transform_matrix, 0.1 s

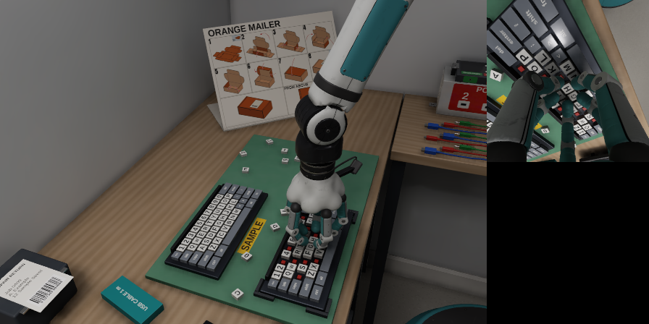R 473 322 46, 0 -1 -100, -16 99 0, 27, tips 0 -22 147, 20 -7 146, 13 17 146, -13 17 147, -20 -7 146. Camera 269 909 625, 43 -71 -55, -87 -49 -4
matrix: -0.987 -0.159 -0.003 0.473 -0.159 0.987 -0.005 0.322 0.004 -0.005 -1.000 0.046; gripper: 0.027; thumb: 0.000 -0.022 0.147; index: 0.020 -0.007 0.146; middle: 0.013 0.017 0.146; ring: -0.013 0.017 0.147; little: -0.020 -0.007 0.146

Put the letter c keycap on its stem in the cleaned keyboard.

matrix: -0.992 -0.124 -0.005 0.478 -0.124 0.992 0.003 0.335 0.004 0.003 -1.000 0.052; index: 0.021 -0.007 0.147; little: -0.020 -0.007 0.147
